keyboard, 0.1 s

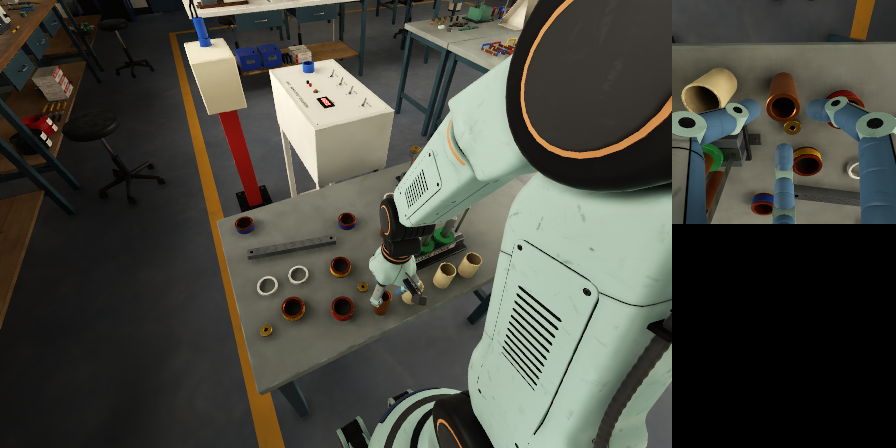R 117 596 308, 0 100 -1, -99 0 10, 47, tips 0 -32 146, 27 15 147, -27 16 146. Base. Camera 709, 0 76 65, 100 0 0

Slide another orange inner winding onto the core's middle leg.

> f5
